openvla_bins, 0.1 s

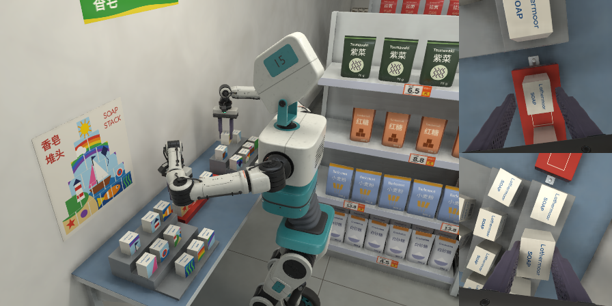R -19 -92 2005, 2 88 47, -97 -9 21, 46. L -223 205 1630, 2 88 48, -90 -19 38, 66. Base. Camera 1059, -2 -88 -48

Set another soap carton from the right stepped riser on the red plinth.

122 128 114 129 130 129 79 129 124 113 131 129 127 131 128 128 128
